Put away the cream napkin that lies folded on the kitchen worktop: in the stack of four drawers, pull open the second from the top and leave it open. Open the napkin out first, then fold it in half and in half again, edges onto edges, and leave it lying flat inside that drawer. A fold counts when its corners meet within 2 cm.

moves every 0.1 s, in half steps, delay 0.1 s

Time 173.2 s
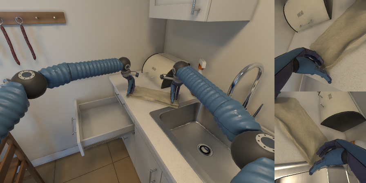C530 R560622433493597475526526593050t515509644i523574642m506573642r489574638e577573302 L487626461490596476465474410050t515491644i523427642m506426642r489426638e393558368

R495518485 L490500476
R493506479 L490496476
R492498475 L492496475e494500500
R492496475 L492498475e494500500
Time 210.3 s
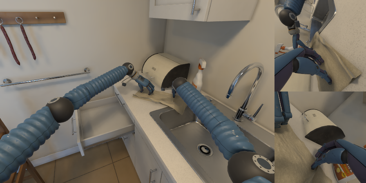C530 R570628462511594533519466592023t515523644i523561642m506562642r489562638e581593301 L517630471522591534411504546055t515494644i523424642m506424642r489423638e413591370

Rt498494499
hold
Rt498493499
R503498497
R503488497
R503478497t499501500i500498500m500498500r500497500 Lt503500500
R507470496499502498500t500501500i500501500m500501500r500496500
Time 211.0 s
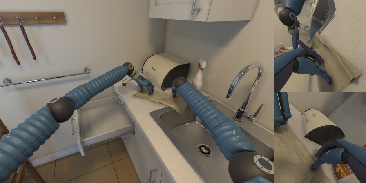C530 R571628462511594533519466592026t514520644i523561642m506562642r489562638e581593300 L517630471522591534411504546055t515494644i523424642m506424642r489423638e413591370

R514472491496506495500t501506501i500498500m500499500r500496500
R528484484495512491500t501502500m500498500r500499500 Li501497500
R537494479494514487500t501500500i500501500m500501500
R537500479492514488500t501504500i500498500m500499500r500498500e492490503
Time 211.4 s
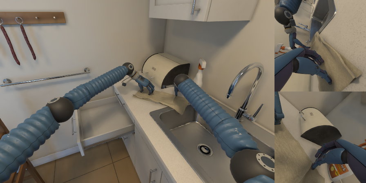C530 R575623460516594530522467592021t515524645i523559642m506560642r489558638e582590300 L517630471522591534411504546055t515494644i523424642m506424642r489423638e413591370

R526504485493512492500t500501499m500498500r500500499e488492508 Lt502500500
R514512491t500502500i500499500m500499500r500501500
R504520494499502496500t500499499 Li500499501
R499508498i500500501m500499500
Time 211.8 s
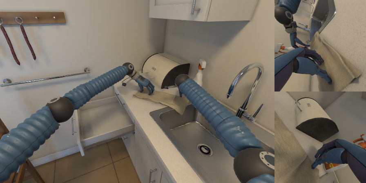C530 R581625456523594525528469591018t515525644i523558642m506559642r489558637e582588299 L517630471521591535411504546055t515494644i523423642m506424642r489423638e413591370

R497500499500500500500t499500500i500499500
Rt499499500i500499500 Li501499501
hold
Li501500501
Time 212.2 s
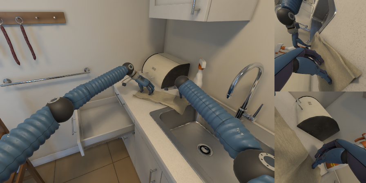C530 R582626456524594525528469591017t514525644i523558642m506558642r489558638e583589299 L517630471522591534411504546055t515494644i523423642m506424642r489423638e413591370

hold
hold
R497498499 Li500499500
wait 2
L497508499500500500500
L497506499
R497504499 Li501500500
R496512499 Li500501500
R495512498 Lt501500500
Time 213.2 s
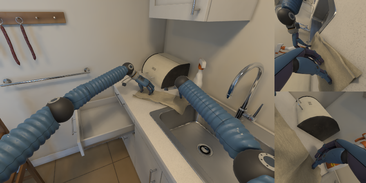C530 R582627456524594525528469591017t514525644i523558642m506558642r489558638e582589299 L517630471522591534411504546055t515494644i523423642m506424642r489423638e413591370

R497504497
R501502497t501499500
R505500496
R509500495t501498500
